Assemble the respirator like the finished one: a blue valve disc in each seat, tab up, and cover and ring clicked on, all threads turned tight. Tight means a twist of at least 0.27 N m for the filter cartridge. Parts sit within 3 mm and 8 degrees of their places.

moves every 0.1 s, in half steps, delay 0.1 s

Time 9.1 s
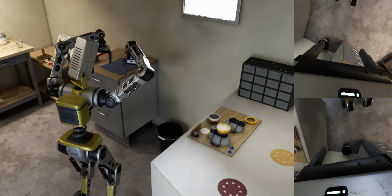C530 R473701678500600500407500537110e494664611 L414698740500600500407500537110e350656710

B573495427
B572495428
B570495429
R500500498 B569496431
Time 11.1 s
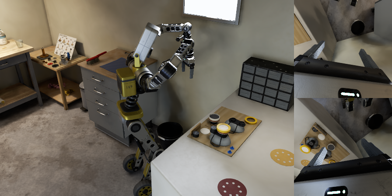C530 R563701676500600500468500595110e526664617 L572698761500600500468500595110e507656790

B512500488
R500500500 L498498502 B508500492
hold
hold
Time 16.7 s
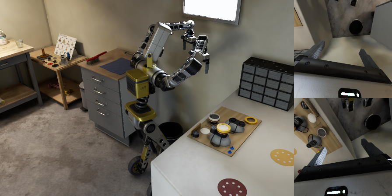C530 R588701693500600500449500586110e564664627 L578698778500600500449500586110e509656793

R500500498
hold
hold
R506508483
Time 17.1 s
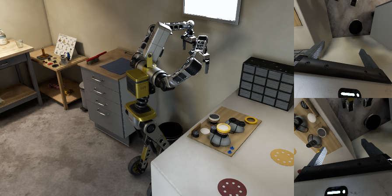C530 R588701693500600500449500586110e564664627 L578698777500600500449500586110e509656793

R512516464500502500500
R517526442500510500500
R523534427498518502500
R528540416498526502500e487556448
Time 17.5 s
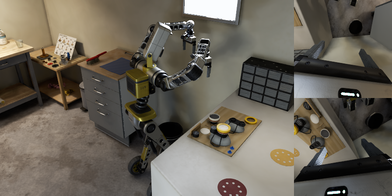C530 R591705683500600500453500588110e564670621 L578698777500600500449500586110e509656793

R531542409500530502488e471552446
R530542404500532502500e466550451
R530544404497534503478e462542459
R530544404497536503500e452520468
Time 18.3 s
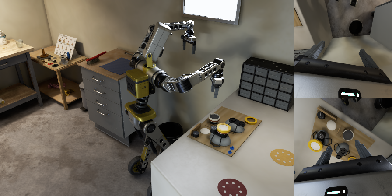C530 R605724642495600500502500600061e548682605 L578698778500600500449500586110e509656793

R533542403500538502488e487504495
R533542403500538502500
R531542402500538502488
R531544402500538502500
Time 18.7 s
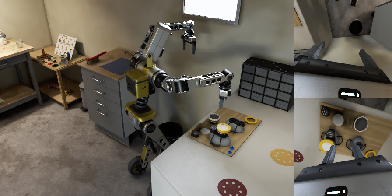C530 R612734621493600503530499595037e545683603 L578698778500600500449500586110e509656793

R533544403500538502491
R532546405500536502500
R532550407500536502500
R531556411500534502500
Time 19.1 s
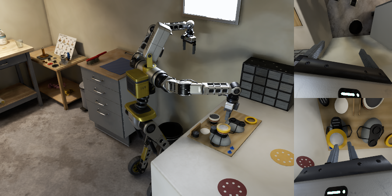C530 R618745601492599506555499583028e550688603 L578698777500600500449500586110e509656793

R528564416500532502500
R525576428500532500500
R520584441500528500500
R513580462498516500500
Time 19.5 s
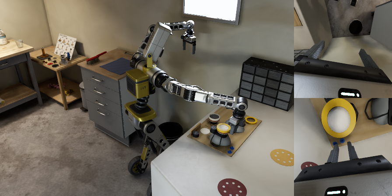C530 R624760584492599510574500568028e560698604 L578698777500600500449500586110e509656793

R506572483498506500500
R503550495
R501530496
R500516498
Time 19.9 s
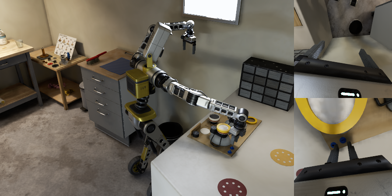C530 R625774580492599509577500564028e565706605 L578698777500600500449500586110e509656793

R500510500
hold
hold
hold
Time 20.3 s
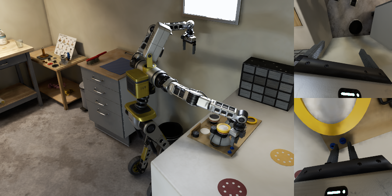C530 R625776580492599509577500564028e565707605 L578698777500600500449500586110e509656793

R502500500498532500500
R502500500498566498500
R502500500498580498500
R502500498496584499500
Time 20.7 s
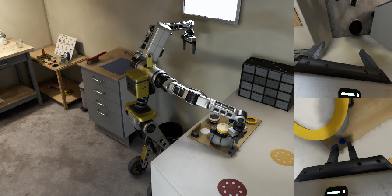C530 R626776580496599510593500536028e564705605 L578698777500600500449500586110e509656793

R502502498496588501500
R502502498496592501500
R500502498496596499500
R500500498498598500500
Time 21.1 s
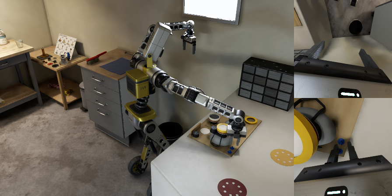C530 R626776580502600507595500469028e562701604 L578698777500600500449500586110e509656793

R500500498498598502500
R500502498497600503500
R500502500499600504500
R500500498499598504500
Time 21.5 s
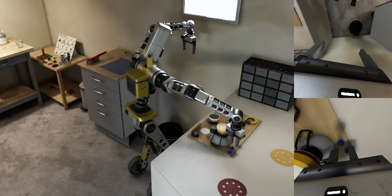C530 R626777580504600502548500412028e561696605 L578698777500600500449500586110e509656793

R500500498499596504500
R500502500499594504500
R498502500502590502500e506500501
R498500500502588502500
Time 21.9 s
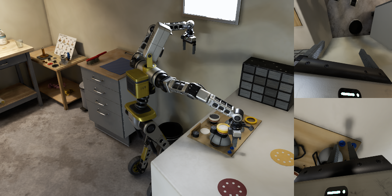C530 R626777580502600499478500402028e563695606 L578698777500600500449500586110e509656793

R498502500502582502500
R500504500502572502500
R500514500502544502500
R500524502
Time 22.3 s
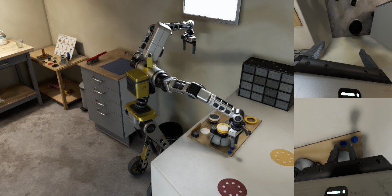C530 R626777579501600500431500427028e565695607 L578698777500600500449500586110e509656793

R500524500500502500500
R500520500
R500514500
R500510500500500500482
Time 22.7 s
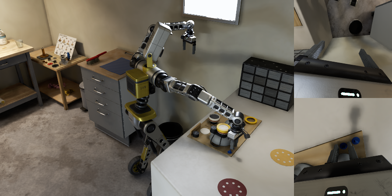C530 R626783580500600500427500432028e566698607 L578698777500600500449500586110e509656793

hold
hold
R500500500500500500497
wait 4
R500482500
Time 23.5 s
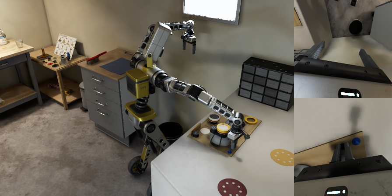C530 R626783580500600500426500432011e566698607 L578698777500600500449500586110e509656793

R500460500
R500436500
R500420500
R502404502500498500500
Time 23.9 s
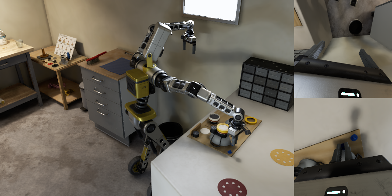C530 R626773579500600500426500432011e565694607 L578698777500600500449500586110e509656793

R504400511
R510412537
R518434566
R525466588
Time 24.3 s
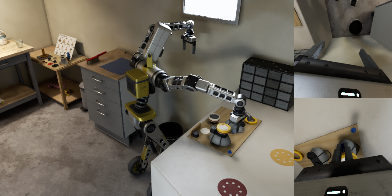C530 R627753585500600500427500432011e562683610 L578698777500600500449500586110e509656793

R529494599
R530510603
R530512603500498500500
R530512603
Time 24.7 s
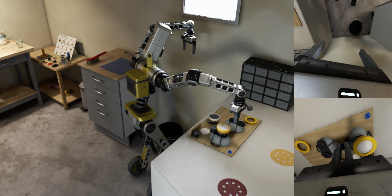C530 R634751607500600500427500431011e564677615 L578698777500600500449500586110e509656793

R528512601
R525516590
R522520575
R517524553
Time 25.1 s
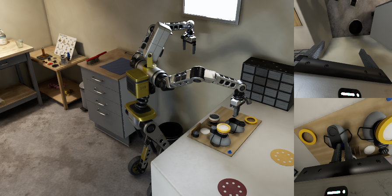C530 R639755628500600499428499431011e571675622 L578698778500600500449500586110e509656793

R511524531
R503520513
R501516504
R500512500
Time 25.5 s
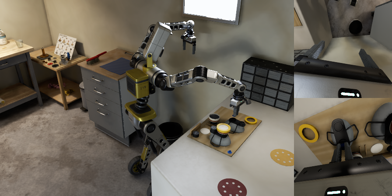C530 R641759634500600500428500431011e575676625 L578698777500600500449500586110e509656793

R500508498
hold
hold
R500500500
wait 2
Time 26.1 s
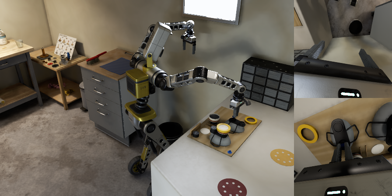C530 R641761634500600500428500431011e576677625 L578698777500600500449500586110e509656793

R499506506
R497512512
R498514508
R500516502
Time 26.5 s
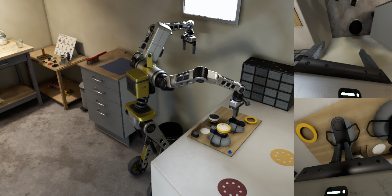C530 R641763636500600500428500431011e576677626 L578698777500600500449500586110e509656793

R500518500
R500516500
R500512500
R500510500
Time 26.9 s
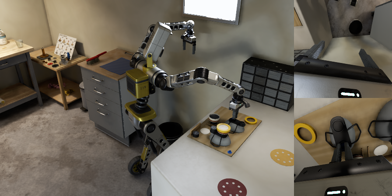C530 R641766636500600500428500431011e577678626 L578698777500600500449500586110e509656793

R500508500
R500506502
R500504502
hold
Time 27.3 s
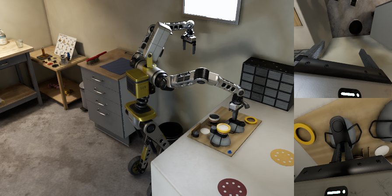C530 R641768636500600500428500431011e578679626 L578698777500600500449500586110e509656793

hold
R500500500500500500513
hold
hold
hold
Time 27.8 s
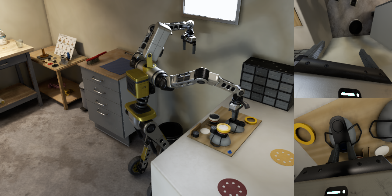C530 R641768636500600500428500431024e578679626 L578698777500600500449500586110e509656793

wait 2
R500482498
R498460498500502500500
R496440489500508500500
R489432475500512500500
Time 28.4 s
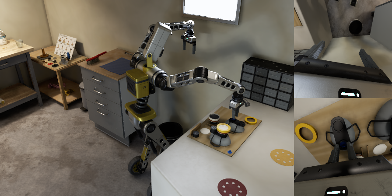C530 R641762635500600500427500432024e576677626 L578698777500600500449500586110e509656793

R482442445500516500500
R472464418500518500500
R467486402500518500500
R466500398500518502503
